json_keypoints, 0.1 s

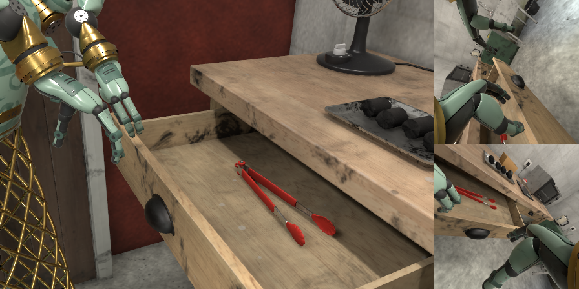R 378 -131 178, 0 0 -100, 100 0 0, 81, tips 13 -10 103, 18 89 104, 3 90 105. L 355 34 144, 23 20 -95, -74 67 -4, 48, tips 13 -8 105, 18 -68 105, 4 -70 105. Camera 712 -618 468, -24 86 -44, 96 29 5
{"right": {"points": [378.5, -130.7, 298.3, 327.9, -130.8, 178.5, 428.5, -130.9, 178.2], "thumb": [12.6, -10.3, 103.3], "index": [17.8, 89.0, 104.3], "middle": [3.4, 89.6, 105.3]}, "left": {"points": [327.9, 10.0, 258.0, 329.9, 56.5, 142.2, 380.6, 10.9, 144.9], "thumb": [12.9, -7.9, 104.6], "index": [17.6, -67.9, 105.5], "middle": [3.6, -69.7, 105.2]}}

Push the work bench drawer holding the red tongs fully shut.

{"right": {"points": [378.4, -130.8, 298.5, 327.9, -130.8, 178.5, 428.5, -130.9, 178.4]}, "left": {"points": [310.8, -18.9, 235.5, 326.4, 30.8, 123.3, 365.6, -15.1, 124.6], "thumb": [13.0, -11.9, 104.6], "index": [17.6, -62.9, 105.4], "middle": [3.6, -64.7, 105.2]}}
